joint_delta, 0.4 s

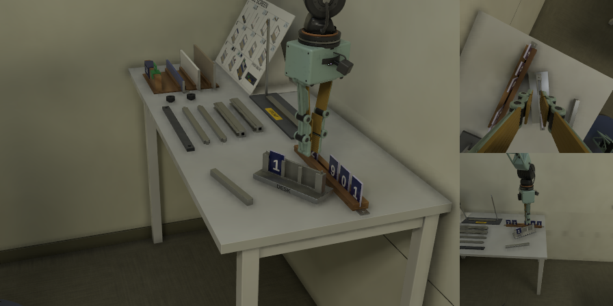R joints 19 58 78 0 45 -127, 912 -296 923, -1 1 -100, -95 -31 1, 20. Torso joints 228. Camera 360 -1390 1485, 28 86 -44, 95 -31 0

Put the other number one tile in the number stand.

R527566339494589627500
